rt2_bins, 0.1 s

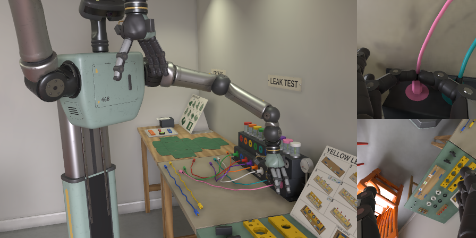R 453 -169 583, 0 0 -100, 0 100 0, 126, tips 0 -75 145, 23 74 147, 0 74 147, -23 74 147. L 519 510 45, 12 -11 -99, -78 60 -16, 1, tips 0 12 128, 23 -78 145, 0 -7 131, -23 -78 145. Base. Camera 1112 -753 628, -66 73 -20, 75 66 -4

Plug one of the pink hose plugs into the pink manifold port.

0 128 128 128 128 128 128 0 128 128 128 128 128 128 128 128 128 128 128 128 127 128 129 128 128 128 254 128 128 128 128 128 128 128 128 128 128 128 128 128 128 128
